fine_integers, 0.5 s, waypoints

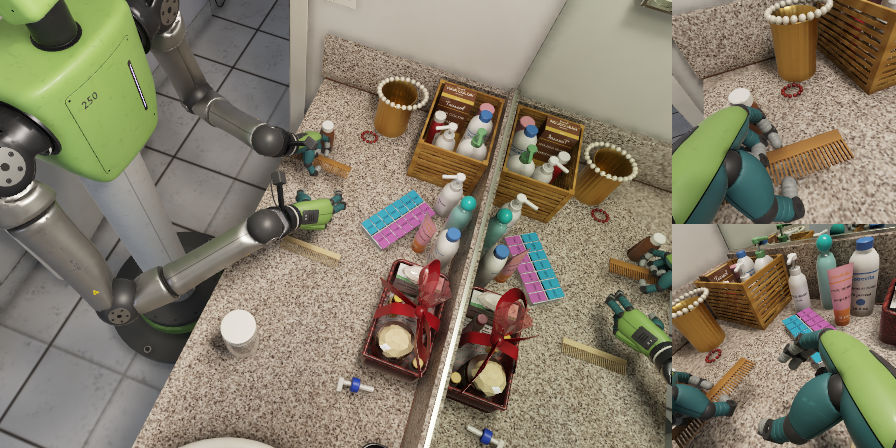R 486 148 131, -25 74 -62, 95 31 -1, 67, tips 15 6 125, 24 88 125, 6 88 125, -10 40 66, -21 39 60. L 446 273 73, 48 1 -88, 1 -100 0, 22, tips 17 -21 107, 17 -71 108, 6 -45 64, -10 -41 58, -21 -41 52. Camera 697 -452 1166, -12 46 -88, 92 39 8
48593,14792,13132,-13729,-18821,-6532,6725,1505,594,12462,2354,8811,12538,596,8827,12539,-973,4020,6647,-2142,3905,5988,44605,27253,7333,-30401,-93,-7732,2181,1674,-2122,10663,1724,-7134,10791,630,-4470,6410,-1027,-4103,5759,-2141,-4137,5208

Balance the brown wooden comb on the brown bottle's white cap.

48544,14834,13112,-13734,-18824,-6529,6753,1521,559,12472,2350,8868,12549,601,8856,12537,-978,4023,6575,-2107,3910,5952,44478,27401,8752,-30460,378,-7744,688,1627,-2444,10514,1779,-6591,10629,632,-4480,6412,-1036,-4204,5708,-2107,-4111,5227
